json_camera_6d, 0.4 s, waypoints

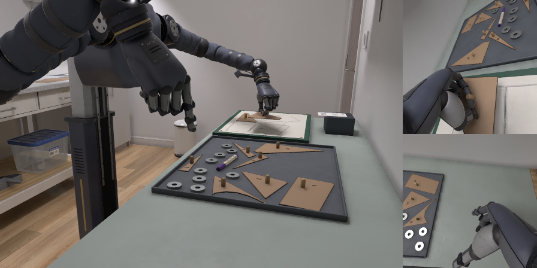R -60 -45 589, -8 67 74, 74 53 -41, 72, tips 15 -12 123, 15 106 124, 6 44 75, -10 40 66, -21 39 60. L 260 -77 1387, 1 98 20, -24 -19 95, 2, tips 17 -34 106, 18 -57 108, 6 -44 68, -10 -41 61, -21 -40 55. Base. Camera 363, 0 -97 -26
{"right": {"position": [-0.060, -0.045, 0.589], "rotation": [0.665, -0.514, 0.541, 0.742, 0.533, -0.406], "gripper": 0.072, "thumb": [0.015, -0.012, 0.123], "index": [0.015, 0.106, 0.124], "middle": [0.006, 0.044, 0.075], "ring": [-0.010, 0.040, 0.066], "little": [-0.021, 0.039, 0.060]}, "left": {"position": [0.260, -0.077, 1.387], "rotation": [-0.971, 0.058, -0.232, -0.239, -0.194, 0.952], "gripper": 0.002, "thumb": [0.017, -0.034, 0.106], "index": [0.018, -0.057, 0.108], "middle": [0.006, -0.044, 0.068], "ring": [-0.010, -0.041, 0.061], "little": [-0.021, -0.040, 0.055]}, "base": [0.000, 0.000, 0.000]}

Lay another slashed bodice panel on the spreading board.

{"right": {"position": [-0.060, -0.044, 0.588], "rotation": [0.665, -0.514, 0.542, 0.742, 0.533, -0.406], "gripper": 0.072, "thumb": [0.015, -0.012, 0.123], "index": [0.015, 0.106, 0.124], "middle": [0.006, 0.043, 0.075], "ring": [-0.010, 0.040, 0.066], "little": [-0.021, 0.039, 0.060]}, "left": {"position": [0.261, -0.035, 1.402], "rotation": [-0.970, 0.057, -0.235, -0.242, -0.197, 0.950], "gripper": 0.000, "thumb": [0.017, -0.036, 0.105], "index": [0.019, -0.054, 0.107], "middle": [0.006, -0.044, 0.068], "ring": [-0.010, -0.041, 0.061], "little": [-0.021, -0.040, 0.055]}, "base": [0.000, 0.000, 0.000]}
